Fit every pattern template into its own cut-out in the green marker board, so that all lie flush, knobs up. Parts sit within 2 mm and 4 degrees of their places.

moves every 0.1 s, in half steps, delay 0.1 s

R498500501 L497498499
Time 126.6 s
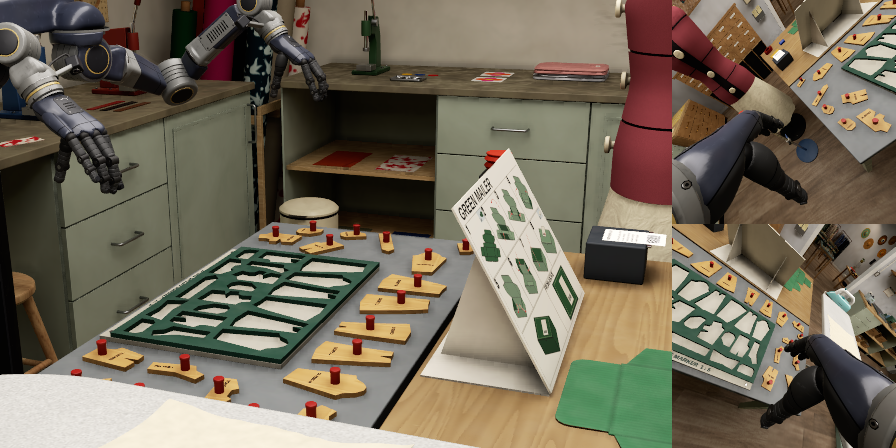C517 R400587606500600500589500454096t515488623i521606624m504606625r487607622l472604602e318584599 L476581783500600500411500546096t515512623i521394624m504394625r487393622l472396602e399578821

hold
Li501500500r500511501l500502501
R497498499 Li502500500m501500500r500542494l502524507
Li502500500m502500500r502563467l506554496
Lr503549448l507560468
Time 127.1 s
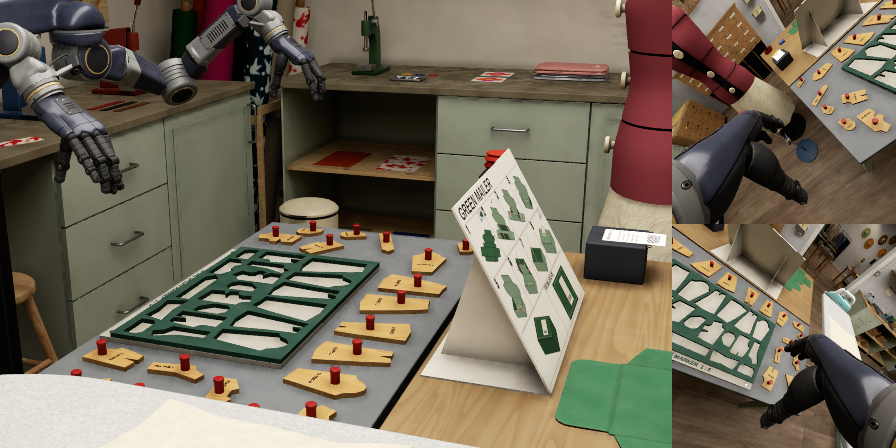C517 R400587606500600500589500454096t515488623i521606624m504606625r487607622l472604602e318584599 L476581783500600500411500546096t515512623i523395624m505394625r487425619l473413608e399578821

Ll505537455
Ll501510466
hold
Lr500500498l500498495
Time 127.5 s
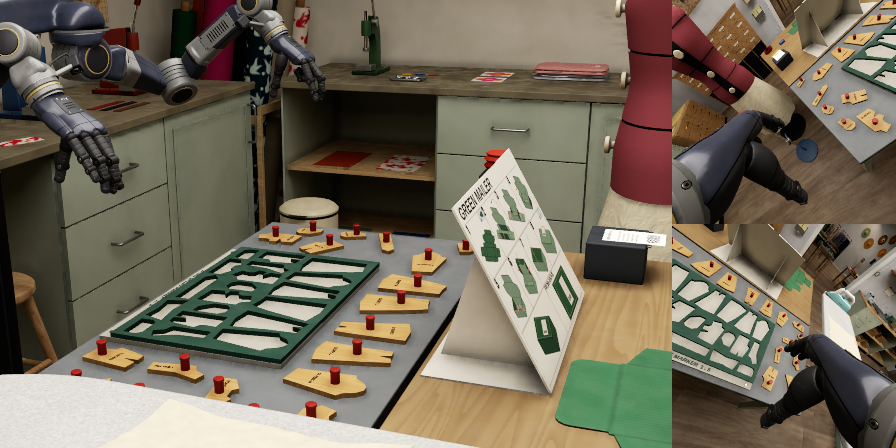C517 R400587606500600500589500454096t515488623i521606624m504606625r487607622l472604602e318584599 L476581783500600500411500546096t515512623i523394624m506394625r490460571l479462564e399578821

Lr500499496l501499497
Ri501500500r500489501l500498501
Ri502500500m501500500r500458494l502476507 Lr500500498l500500499
Ri502500500m502500500r502437467l506446496 Lr500500499
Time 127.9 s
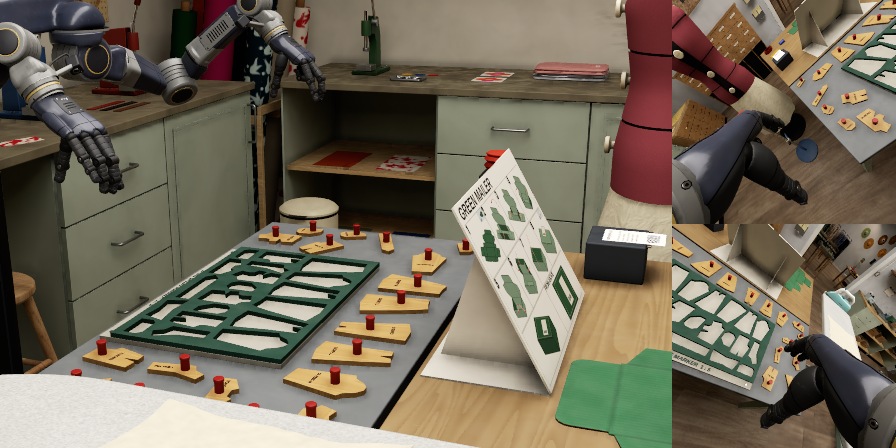C517 R400587606500600500589500454096t515488623i522605624m504606625r487598623l472602604e318584599 L476581783500600500411500546096t515512623i523394624m506394625r490460567l479461560e399578821

Rm502500500r503451448l507440468
Rl505463455
Rl501490466
hold
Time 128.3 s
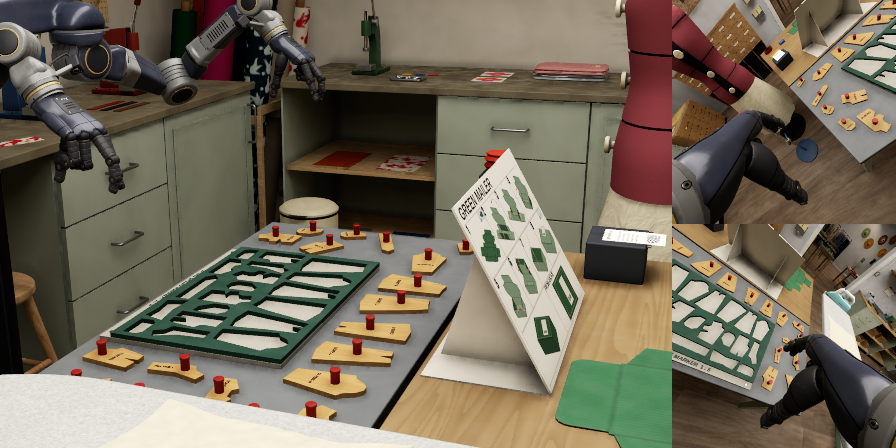C517 R400587606500600500589500454096t515488623i523606624m506606625r490539572l479537569e318584599 L476581783500600500411500546096t515512623i523394624m506394625r490460566l479461560e399578821

Rr500500498l500502495
Rr500501496l501501497 B503499501
Rr500501496 B510496502
Rr500500498l500500499 B520492504
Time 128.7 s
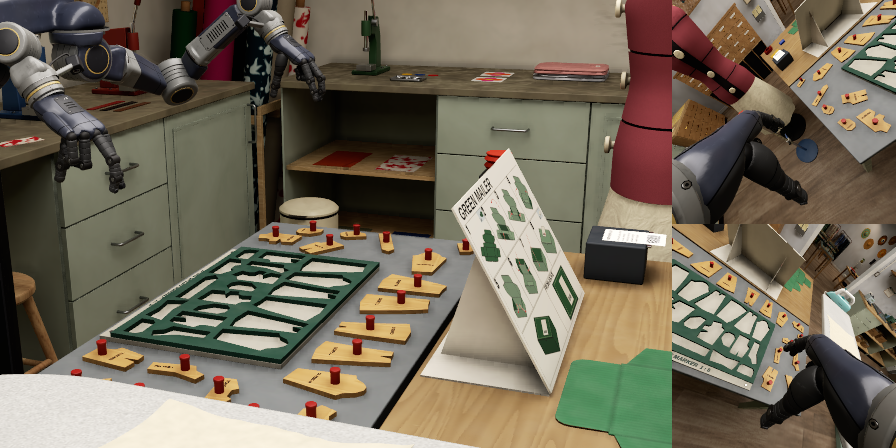C517 R401587605500600500589500454096t515488623i523606624m506606625r490540568l479539560e318584598 L476581783500600500411500546096t515512623i523394624m506394625r490460566l479461560e399578821

Rr500500499 L502500495 B530489507
B539486509
B546483510
B551481512
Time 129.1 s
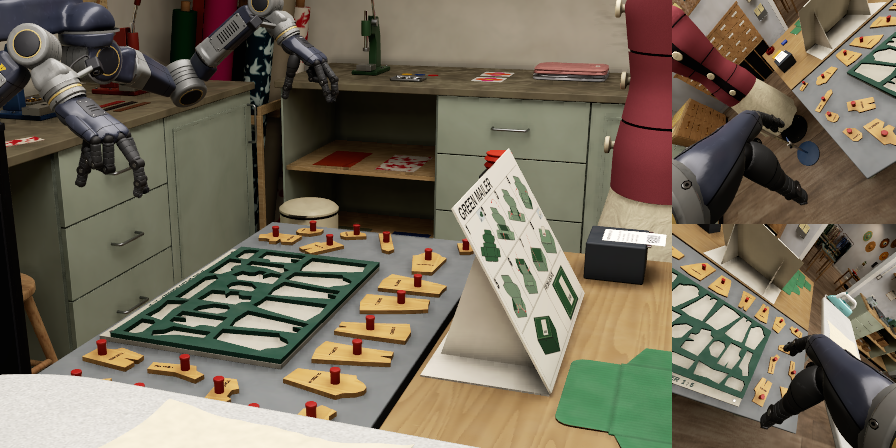C517 R414587596500600500590500456096t515488623i523606624m506606625r490540566l479539560e329584589 L485581775500600500410500544096t515512623i523394624m506394625r490460566l479461560e406578813

B554480513
B556480513
B556480513
B554480512
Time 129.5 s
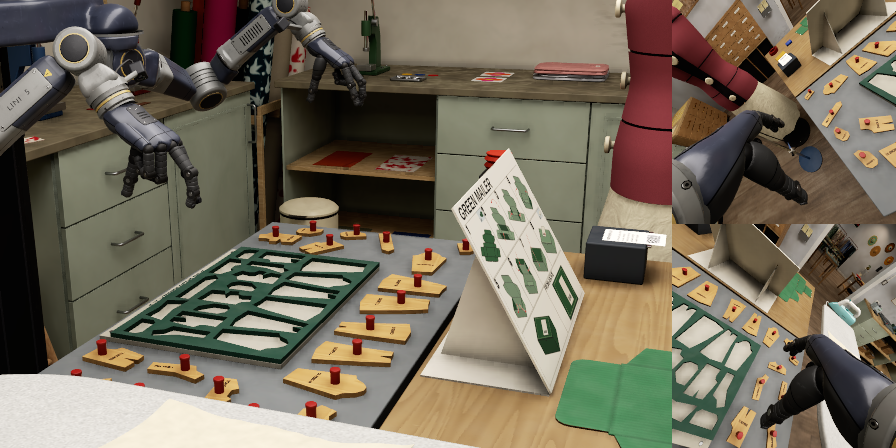C517 R437587581500600500592500460096t515488623i523606624m506606625r490540566l479539560e352584571 L501581763500600500408500540096t515512623i523394624m506394625r490460566l479461560e420578798

B551481511
B545483510
R494498502 B538486509
B530489507
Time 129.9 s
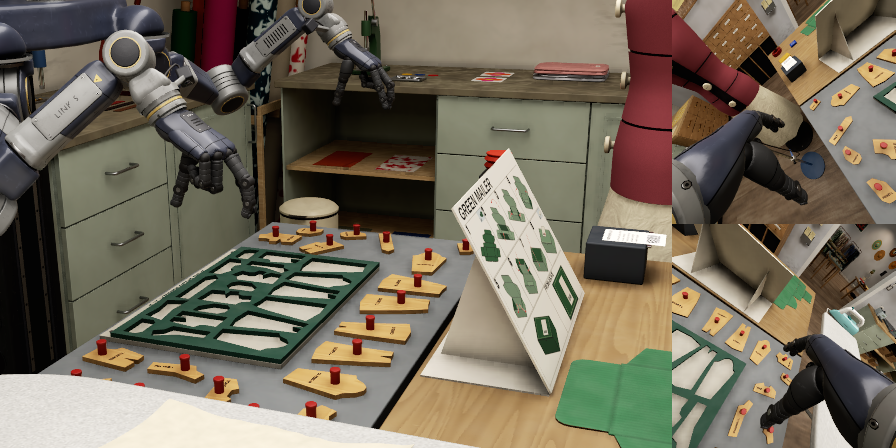C517 R457588568500600500593500463096t515488623i523606624m506606625r490540566l479539560e373584555 L515581752500600500407499537096t515512623i523394624m506394625r490460566l479461560e433578784

B521492505
B511496503
hold
hold
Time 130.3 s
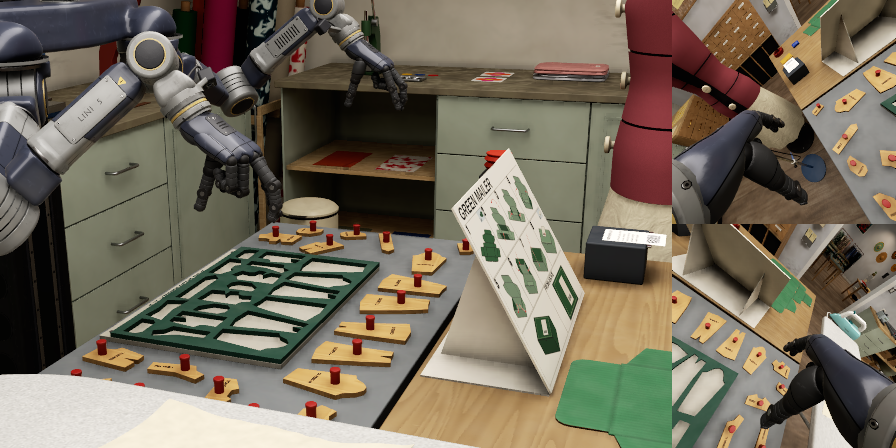C517 R465588564500600500593500464096t515488623i523606624m506606625r490540566l479539560e383584548 L520581749500600500407500536096t515512623i523394624m506394625r490460566l479461560e439578778

hold
hold
hold
hold
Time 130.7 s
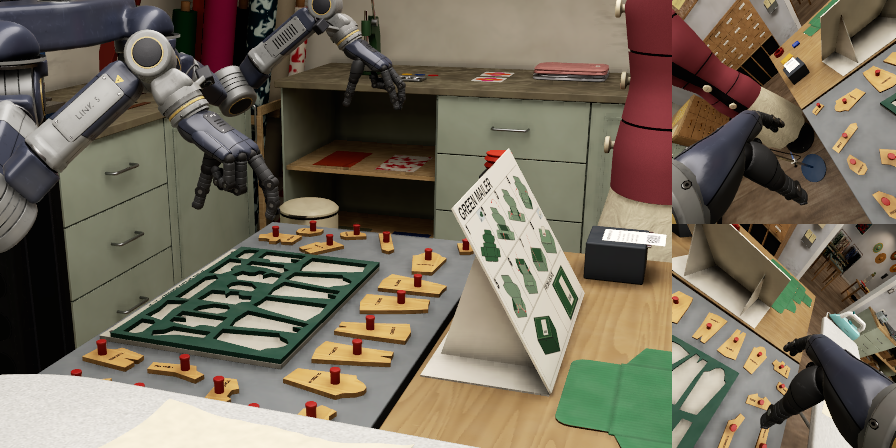C517 R464587565500600500593500464096t515488623i523606624m506606625r490540566l479539560e383584549 L520581749500600500407500536096t515512623i523394624m506394625r490460566l479461560e439578778

hold
hold
R502498499t500504501i500493501m500496500
R509502496t500512501i500485501m500488500
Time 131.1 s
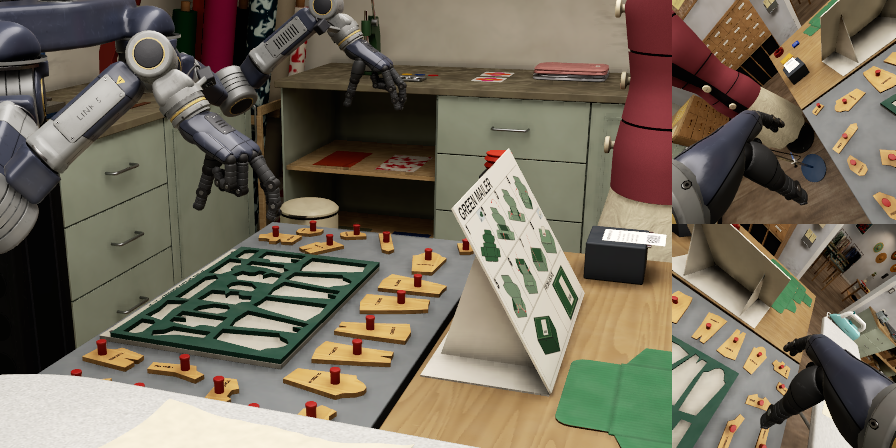C517 R464587564500600500593500464096t515488623i523605624m506606625r490540566l479539560e383584548 L520581749500600500407500536096t515512623i523394624m506394625r490460566l479461560e439578778

R524510490i500486500m500488500
R541520483500498500500t500513500i501489500m500488500
R552540480t500512500i501488500m500488500
R561560479t500513500i500487500m500488500
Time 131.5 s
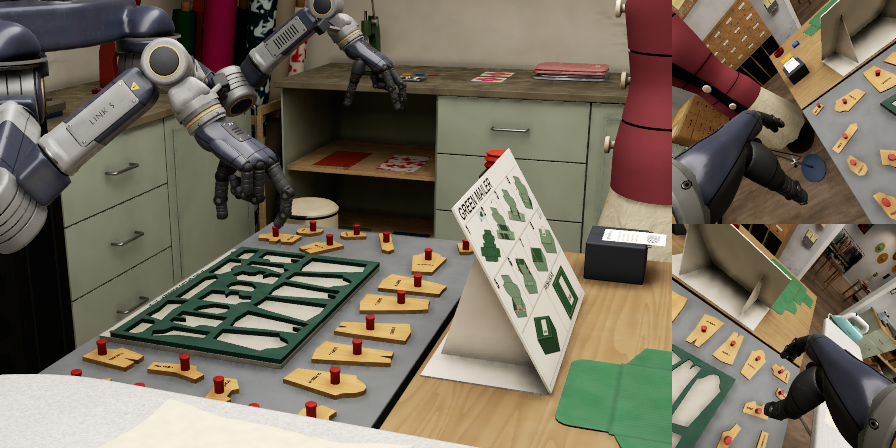C517 R471591562500600500594501465071t515503624i524587625m506591625r490540566l479539560e386584549 L520581749500600500407500536096t515512623i523394624m506394625r490460566l479461560e439578778

R564582478499498498500t500513500i500488500m500488500e516526517
R564600476t500511500i500489500m500488500
R564618476499498498500t500510500i500495500m500488500
R562630478t500507500i500496500m500495500
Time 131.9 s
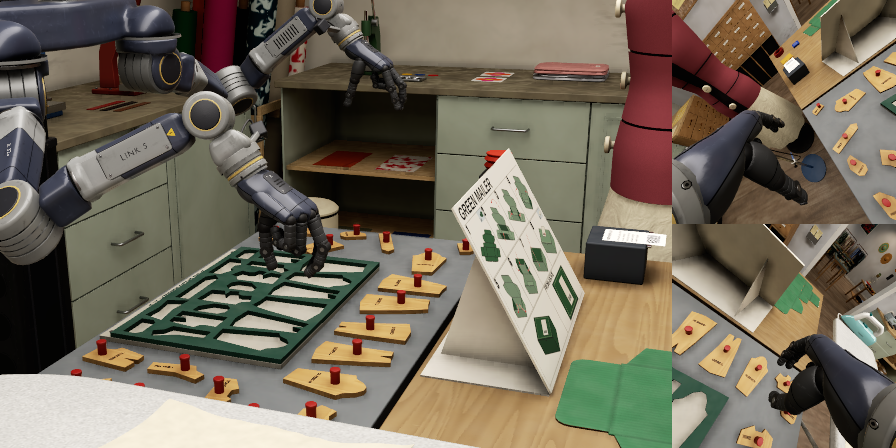C517 R486610557499600500594501466040t515518624i524571625m506575625r490540566l479539560e390589553 L520581749500600500407500536096t515512623i523394624m506394625r490460566l479461560e439578778

R556630479499498498500t500502500m500496500e521534530
R547618483t500499500i500499500m500499500e522526526
R530582488t500501500i500498500m500497500r500500499l500500499e517518519
R513544495t500502500i499500500m500499500r499500500l501500500 L497498499
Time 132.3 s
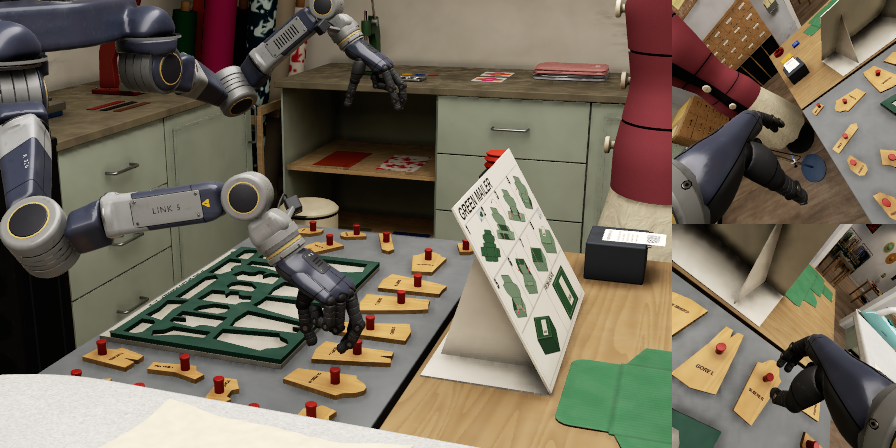C517 R497637553499600501595501468033t515522624i524569625m506570625r490540566l479539560e395597559 L520581749500600500407500536096t515512623i523394624m506394625r490460566l479461560e439578778

R503514497t500503500i500499500m500498500r500500499l500500499
R497504499499500498500t500501500i500501500m500501500r500500501l500500501
R497500499
hold
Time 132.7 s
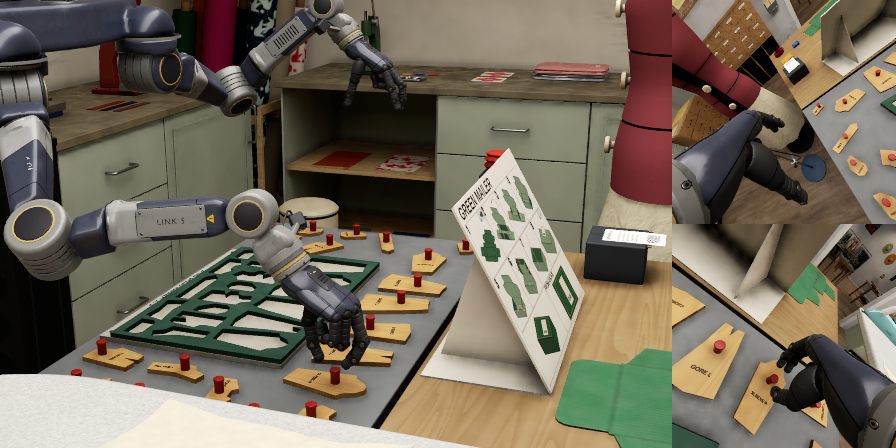C517 R499640552500600500595500468030t515524624i524569625m506569625r490540566l478539560e396598561 L520581749500600500407500536096t515512623i523394624m506394625r490460566l479461560e439578778

hold
Rr500500499l500500499
R497496499
hold
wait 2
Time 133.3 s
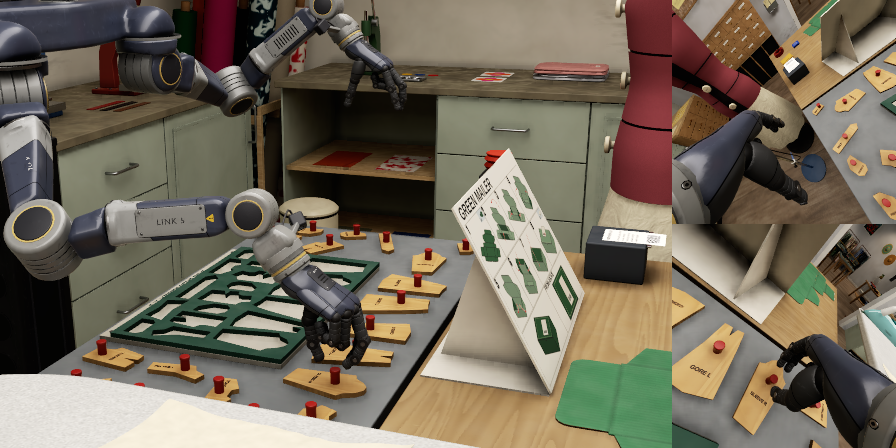C517 R499640552500600500595500468030t515524624i524569625m506570625r490540566l478539559e396598561 L520581749500600500407500536096t515512623i523394624m506394625r490460566l479461560e439578778

R498506501t500505500i500495500m500495500
R498512501
R498520501t500505500i500495500m500495500
R498524501t500504500i500495500m500495500
R498522501t500504500i500495500m500495500
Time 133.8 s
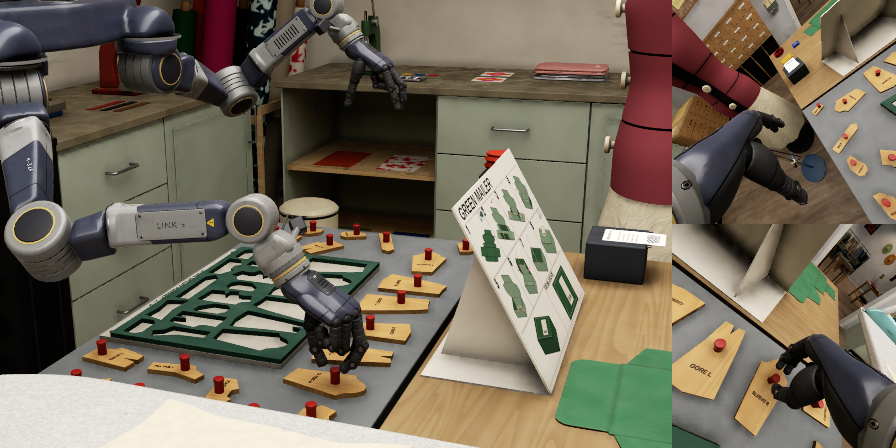C517 R499643552500600500595500467021t515529624i524565626m506565626r490540566l478539559e395599562 L520581749500600500407500536096t515512623i523394624m506394625r490460566l479461560e439578778

R497516499t500504500i500494500m500494500
R497510499t500504500i500494500m500494500
Rt500504500i500494500m500494500
Rt499500500i500499500m500494500
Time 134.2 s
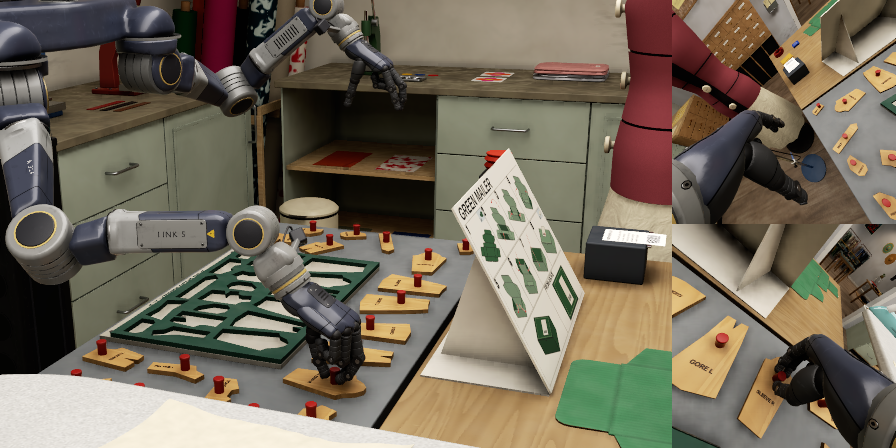C517 R499647552500600500595500467010t515533625i524558626m506558626r490540566l478539559e395601563 L520581749500600500407500536096t515512623i523394624m506394625r490460566l479461560e439578778

Rt500502499i499498499m500499499
Rt500505499i499497499r500500499l501500499
R498498501m500500499r500501498l501500498
R499488507t500504499
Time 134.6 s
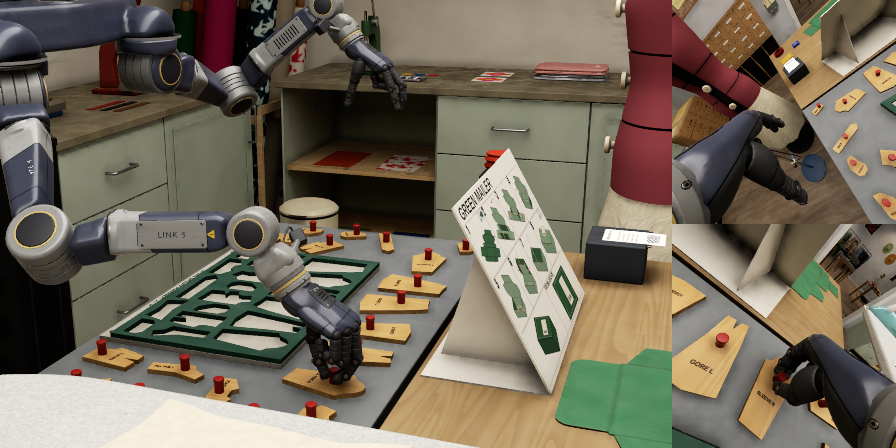C517 R499647552500600500595500468008t515533625i524557626m506555625r490540566l478539559e395601563 L520581749500600500407500536096t515512623i523394624m506394625r490460566l479461560e439578778

R498474522r500501498
R496458554500498500500
R494448589500496500500e507496501
R492454616500496500500e516498506
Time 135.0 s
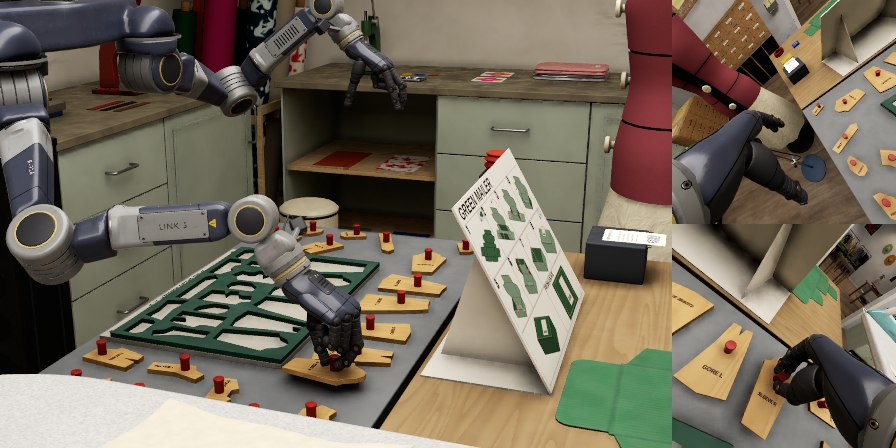C517 R499642558500600500595500468007t515534625i524556626m506556626r490541563l479539557e396601563 L520581749500600500407500536096t515512623i523394624m506394625r490460566l479461560e439578778

R492466631500496500500e525504518
R492482638501496502500e533510527
R492494638501496502500e537510532
R491500636502496499500e539510536
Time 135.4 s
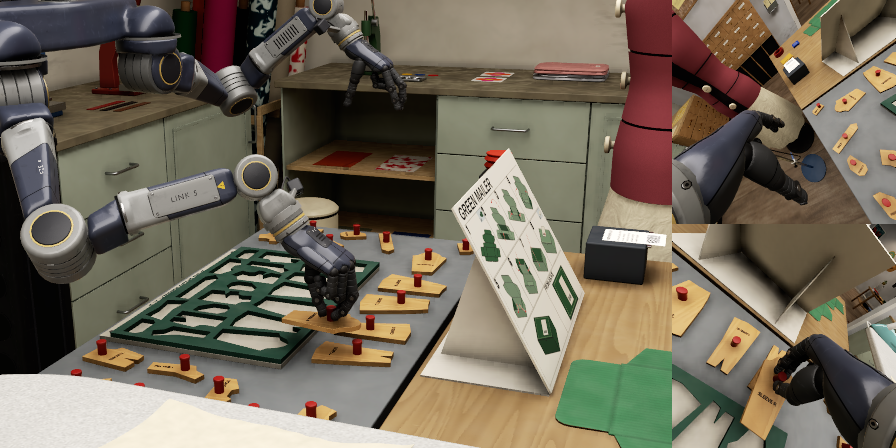C517 R497634586500600500596500471007t515534625i524556626m506556626r490541563l479539557e400602566 L520581749500600500407500536096t515512623i523394624m506394625r490460566l479461560e439578778

R491498636503496497500e541508541
R491494636504496494500e543508545
R490494636506496493500e541506548
R489496635507494491500e539506553
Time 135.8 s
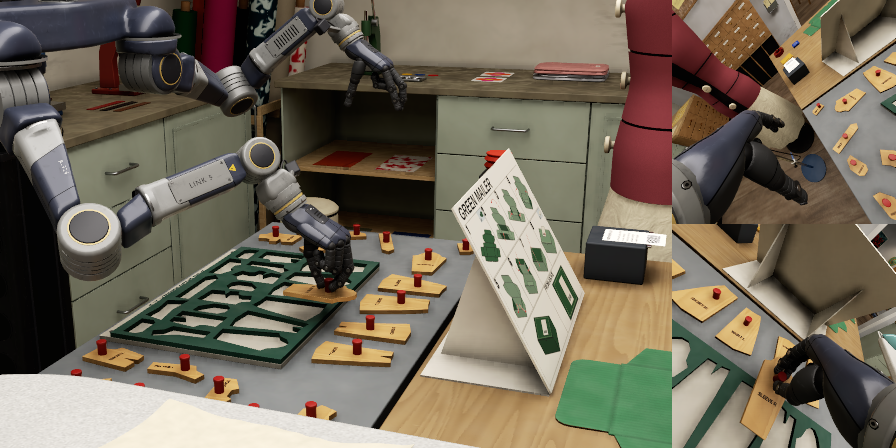C517 R496634616503600501596498474007t515534625i524556626m506556626r490541563l479539557e409604575 L520581749500600500407500536096t515512623i523394624m506394625r490460566l479461560e439578778

R490498632507494491500e539504557
R491508619507496491500e532506556
R491520599505498491500t502504499r500500499l500501499e521510550
R494524563504498494500e509510533
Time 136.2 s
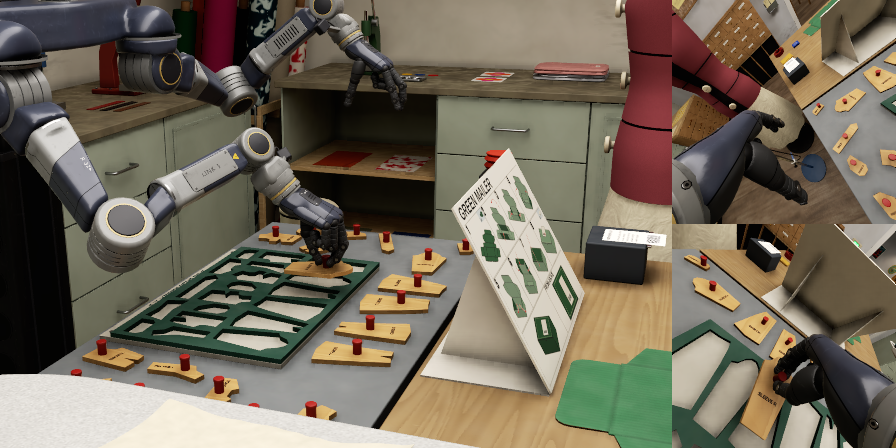C517 R495634645509599506597493477007t515534625i524556626m506556626r490541563l479539557e417605587 L520581749500600500407500536096t515512623i523394624m506394625r490460566l479461560e439578778

R495522530503498497500
R498512510503500497500
hold
hold
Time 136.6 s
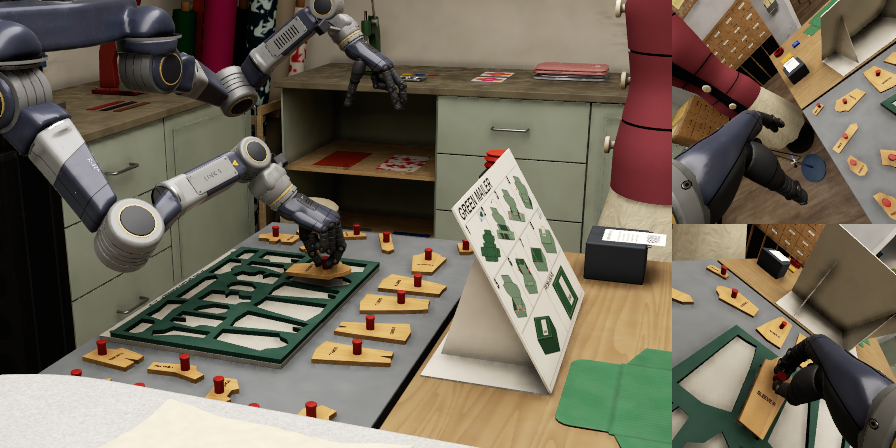C517 R494639654512599508597490477007t516534625i524556626m506556626r490541562l479540556e418607592 L520581749500600500407500536096t515512623i523394624m506394625r490460566l479461560e439578778

hold
hold
R497502497504500498500
R497506497506502498500
R498508496506502498500
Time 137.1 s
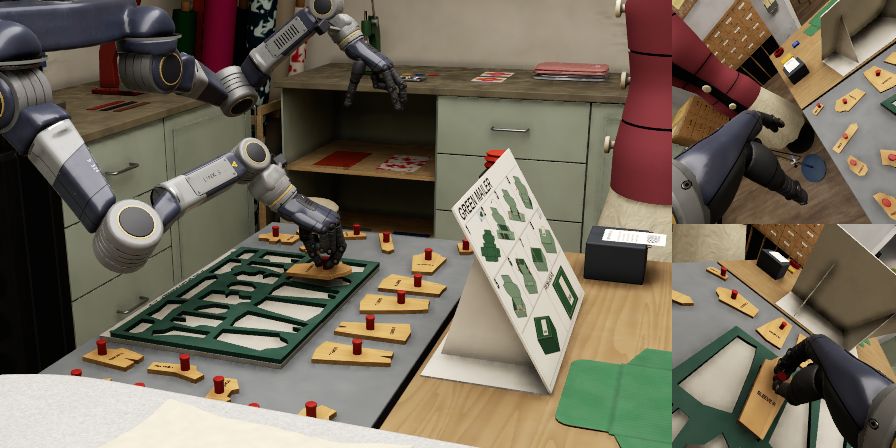C517 R494639654513599509597490477007t516534625i524556626m506556626r490541562l479540556e417607591 L520581749500600500407500536096t515512623i523394624m506394625r490460566l479461560e439578778

R499508498
R495506498
R490502498498500501500
R496506500493500509500
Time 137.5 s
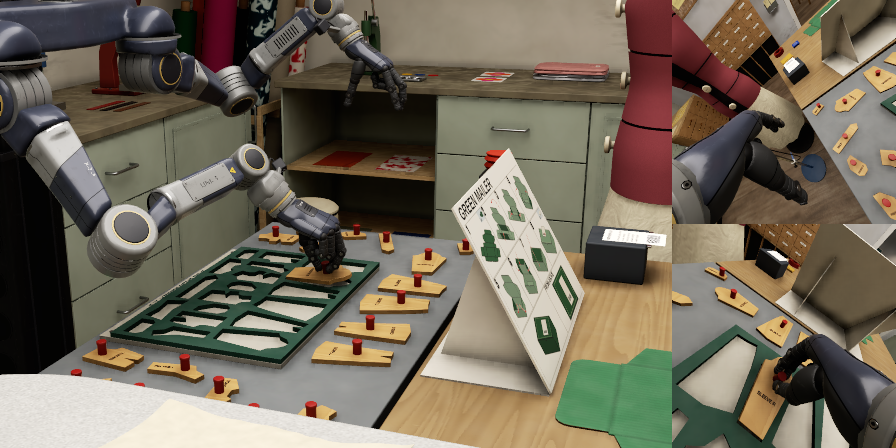C517 R494641654514598512596489476007t516534625i524556626m506556626r490541562l479540556e415609591 L520581749500600500407500536096t515512623i523394624m506394625r490460566l479461560e439578778

R503514501489500515500
R504516505490500517500
R503512503493500514500
R501504502496500506500t500503499
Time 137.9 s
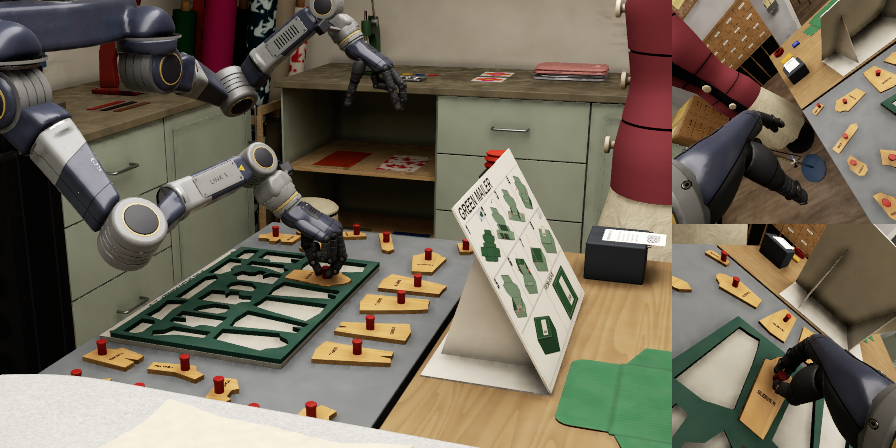C517 R494644654504600505597497476007t516534624i524557626m506556626r490541562l479540556e419606594 L520581749500600500407500536096t515512623i523394624m506394625r490460566l479461560e439578778

hold
hold
R497500499500500500500
Rt500503500i500498499
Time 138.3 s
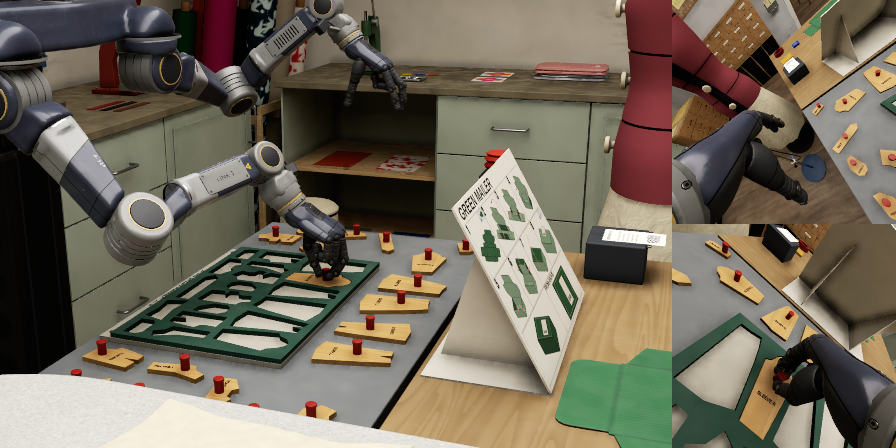C517 R495644654501600503597499476007t515534624i524557626m506555625r490541562l479540556e421605595 L520581749500600500407500536096t515512623i523394624m506394625r490460566l479461560e439578778

R497498499t500501500i500499500
Rt500499500i500501500m500501500
Rt500498500i500502500m500503500
R497498499t500496500i500504500m500504500
Rt500495500i500505500m500505500
R499496498t500491500i499512500m500511500r500500502l500500501
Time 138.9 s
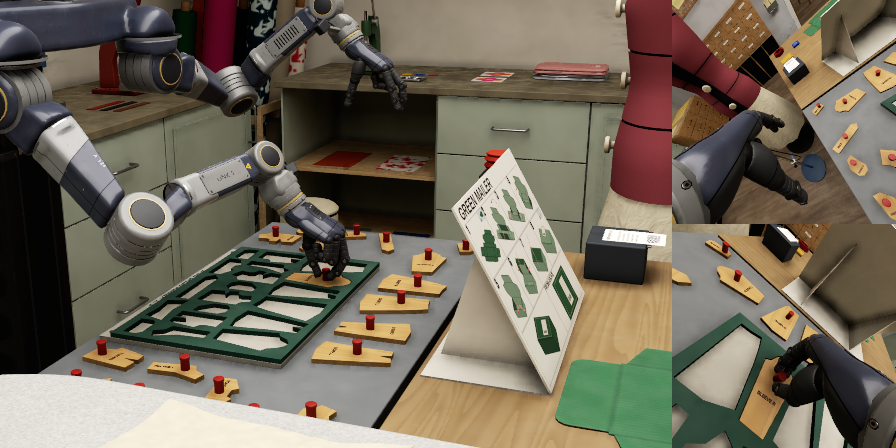C517 R494644654501600503597499476014t515531625i524560626m506559625r490541562l479540556e421605595 L520581749500600500407500536096t515512623i523394624m506394625r490460566l479461560e439578778

R499486492t500494500i499509500l500500502
R500474480500502500500t500497500i500506499r500500502
R505464450500506500500i500501499r500500502e499486472
R512458419500510500500l500499501e493484457
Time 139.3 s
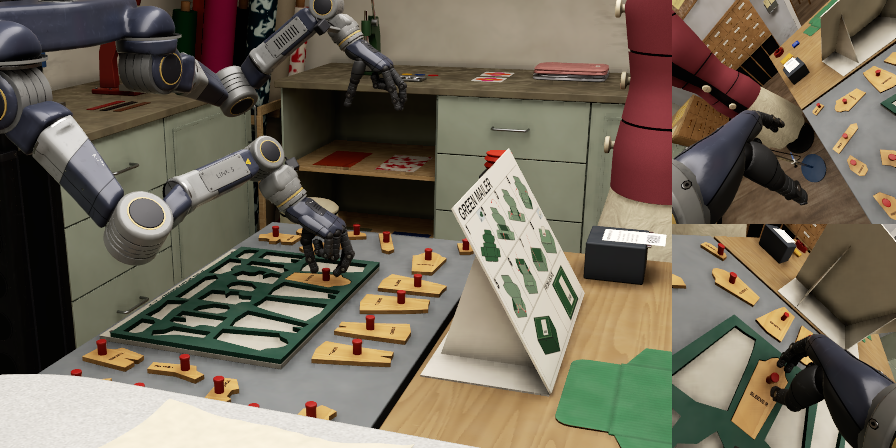C517 R495641651501600503597500475030t515524625i524570626m506569625r490541564l479540558e421605594 L520581749500600500407500536096t515512623i523394624m506394625r490460566l479461560e439578778

R515466396500512500500r500499501e484490450
R516482383498512501500
R518492378498514501500l501500501
R518496378498514501500
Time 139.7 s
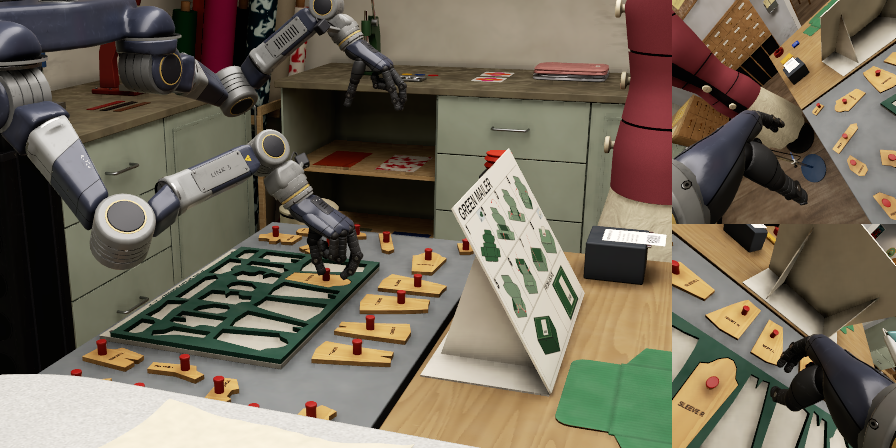C517 R499635628501600502594499467030t515524625i523569625m506569625r490540566l478539559e417603584 L520581749500600500407500536096t515512623i523394624m506394625r490460566l479461560e439578778

R518498378498514501500e477490460
R518498378498514501500e480486463
R518498378498514501500e482486468
R517502380498512501500e487488473
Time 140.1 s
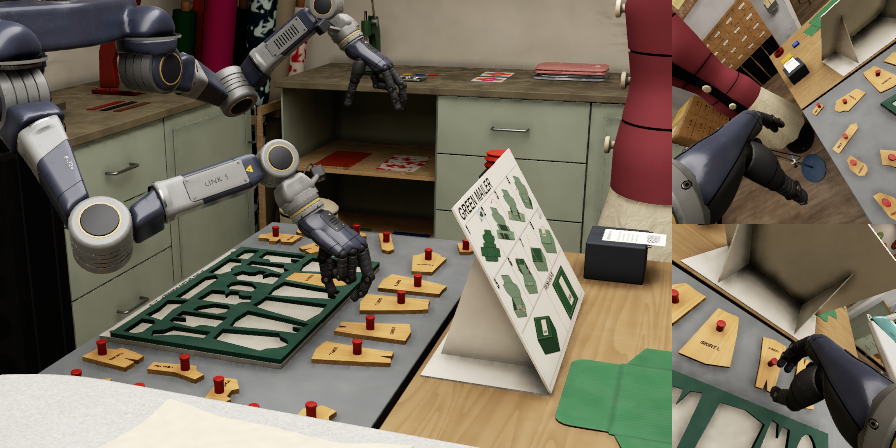C517 R503635601500600501590500457030t515524625i523569625m506569625r490540566l479539560e412601575 L520581749500600500407500536096t515512623i523394624m506394625r490460566l479461560e439578778

R516510392498512501500e489490479
R512520408497510499500e492494486
R508522440497506499500
R503518471500504500500
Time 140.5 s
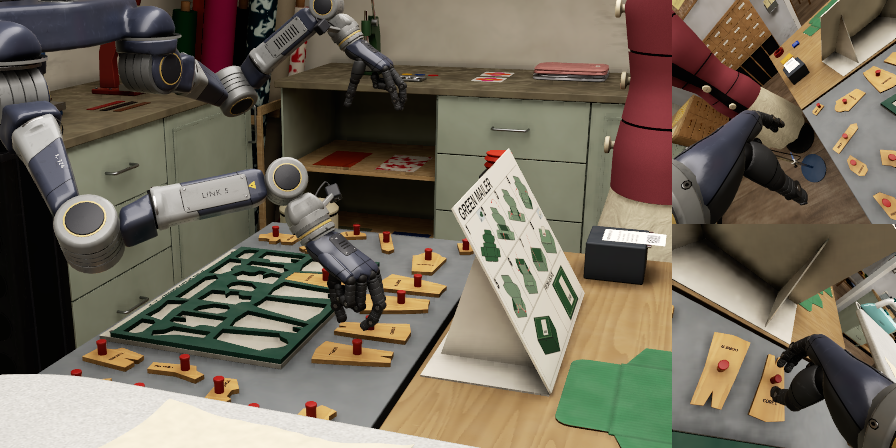C517 R507638579500600500586500450030t515524625i523569625m506569625r490540566l479539560e409599570 L520581749500600500407500536096t515512623i523394624m506394625r490460566l479461560e439578778

R500510489
hold
hold
hold
R496506502t500506500i500496500m500495500
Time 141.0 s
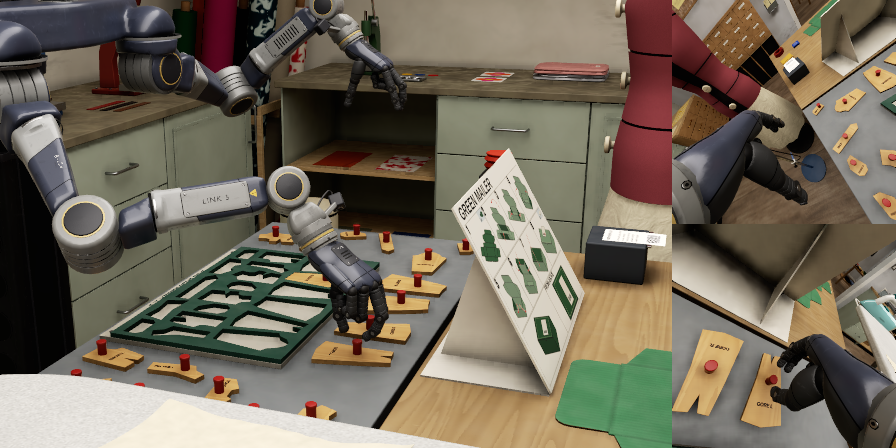C517 R507640577500600500586500449030t515524625i523569625m506569625r490540566l479539560e408599570 L520581749500600500407500536096t515512623i523394624m506394625r490460566l479461560e439578778

R496514502
R498522501t500506500i500496500m500495500
R497526499t500505500i500496500m500495500
R497522499t500505500i500496500m500495500
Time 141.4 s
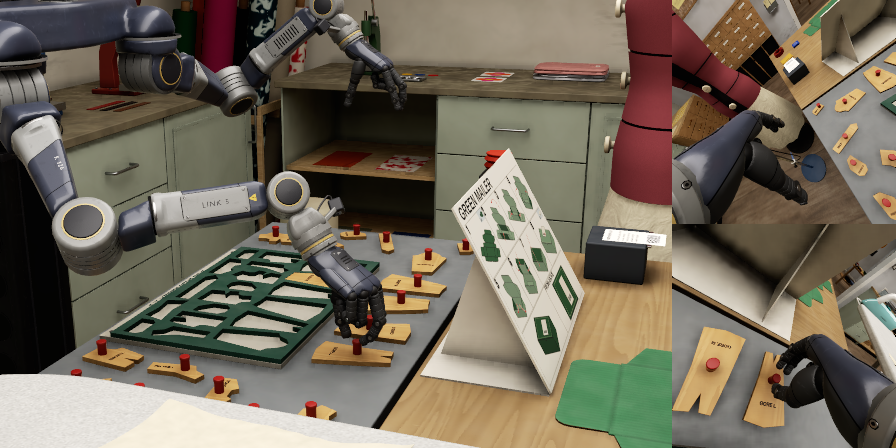C517 R507643577500600500586500449020t515530625i523566625m506564625r490540566l479539560e408601571 L520581749500600500407500536096t515512623i523394624m506394625r490460566l479461560e439578778

R497516499499500498500t500505500i500496500m500494500
R497510499t500506500i500496500m500494500
R497504499t500506500i500495500m500494500
Rt500501499i500497500m500499499
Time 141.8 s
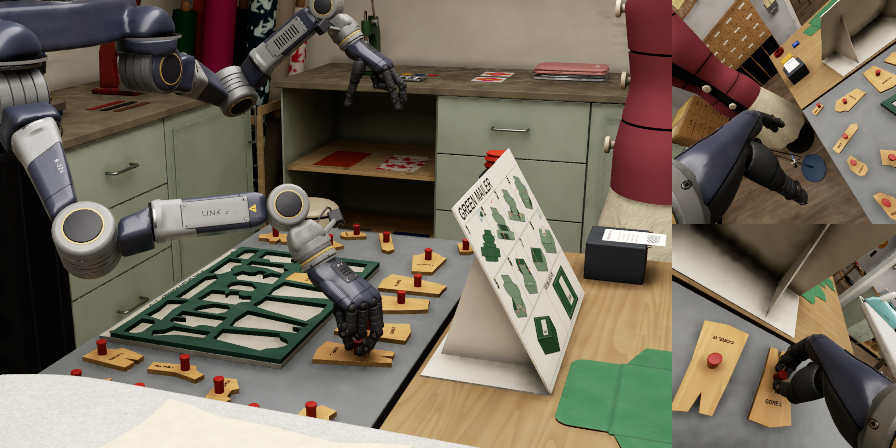C517 R507647577500600500586500449009t515535625i524561625m506557626r490540566l479539560e407602572 L520581749500600500407500536096t515512623i523394624m506394625r490460566l479461560e439578778

Rt500504498i500499499m500499498r500500499l500500499
Rm500499499r500501498l500500498
R498498501l500500498
R496486506r500500498l500500498
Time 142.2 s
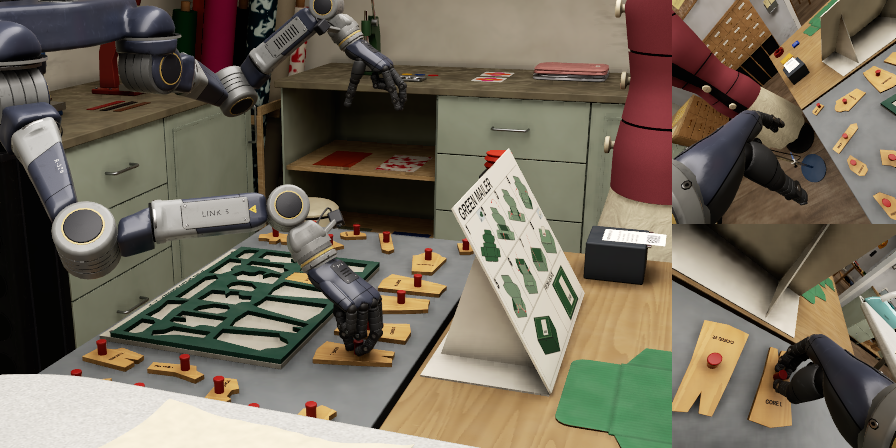C517 R507647577500600500586500449007t515536624i524560625m506557625r490540565l479539559e407602572 L520581749500600500407500536096t515512623i523394624m506394625r490460566l479461560e439578778

R491472519
R482458544500502500500
R472448574e511496506
R463452600502504499500e514500514
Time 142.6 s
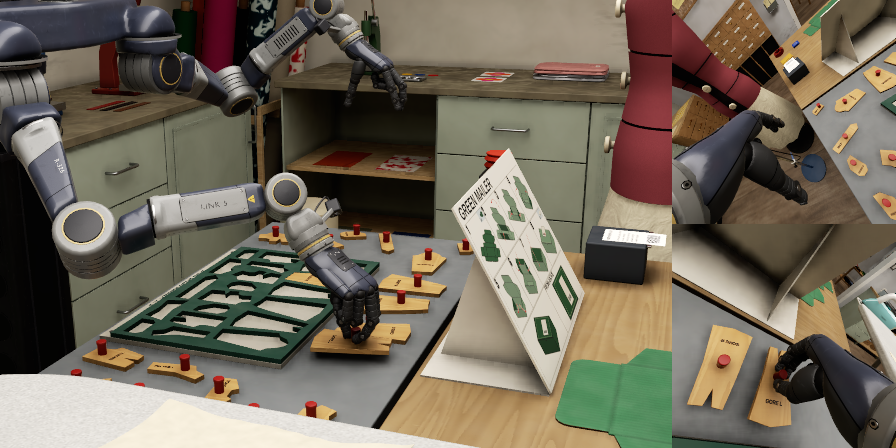C517 R506642582500600500586500448007t515536624i524561625m506557626r490540563l479539557e408602572 L520581749500600500407500536096t515512623i523394624m506394625r490460566l479461560e439578778

R458464613502504499500e516506524
R456480618505504496500e515514531
R458490617506504493500
R457496615508502492500
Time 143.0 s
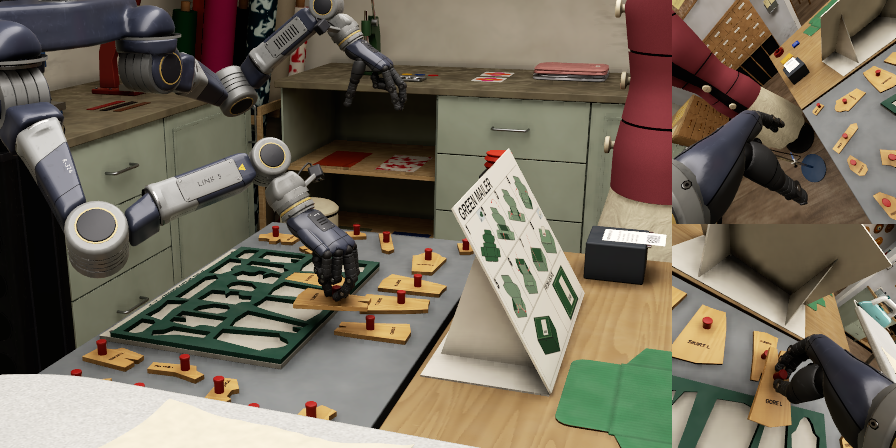C517 R498634606503600502584499446007t515536624i524561625m506557626r490540563l479539557e410604577 L520581749500600500407500536096t515512623i523394624m506394625r490460566l479461560e439578778

R458496613508502492500
R461508603508504492500e512516540
R466522586508502492500
R477524555
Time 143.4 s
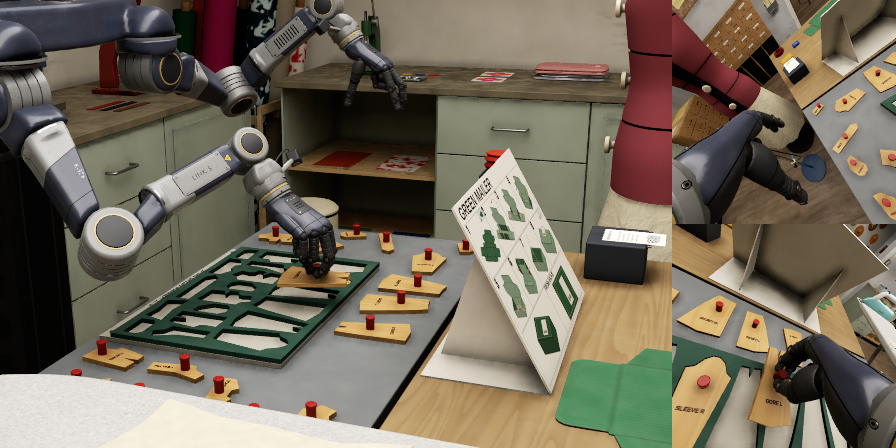C517 R489634631509599507583497444007t515536624i524561625m506557626r490540563l479539557e412608586 L520581749500600500407500536096t515512623i523394624m506394625r490460566l479461560e439578778

R487520527504500498500
R493512509
R496504502502500499500
hold
